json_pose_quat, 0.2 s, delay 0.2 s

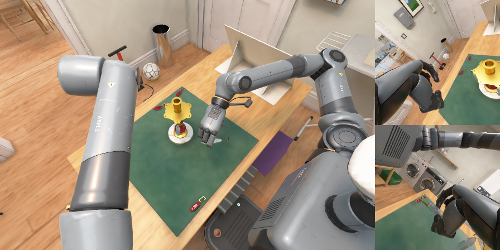R 401 -13 174, -9 33 -94, -24 91 35, 5, tips 17 30 108, 25 59 110, 6 44 68, -13 41 61. L 642 130 348, 1 -1 -100, -87 50 -1, 10, tips 17 -28 108, 26 -65 109, 6 -44 75, -13 -40 66. Camera 240 243 762, 39 -37 -84, -72 -70 -3
{"right": {"position": [0.401, -0.013, 0.174], "rotation": [0.023, 0.127, -0.976, -0.174], "gripper": 0.005, "thumb": [0.017, 0.030, 0.108], "index": [0.025, 0.059, 0.110], "middle": [0.006, 0.044, 0.068], "ring": [-0.013, 0.041, 0.061]}, "left": {"position": [0.642, 0.130, 0.348], "rotation": [0.002, -0.500, 0.866, -0.007], "gripper": 0.010, "thumb": [0.017, -0.028, 0.108], "index": [0.026, -0.065, 0.109], "middle": [0.006, -0.044, 0.075], "ring": [-0.013, -0.040, 0.066]}}

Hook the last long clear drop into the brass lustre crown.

{"right": {"position": [0.477, -0.095, 0.216], "rotation": [0.171, -0.106, -0.964, -0.172], "gripper": 0.000, "thumb": [0.017, 0.034, 0.106], "index": [0.024, 0.054, 0.107], "middle": [0.006, 0.044, 0.066], "ring": [-0.013, 0.042, 0.059]}, "left": {"position": [0.642, 0.130, 0.347], "gripper": 0.011, "middle": [0.006, -0.044, 0.074]}}
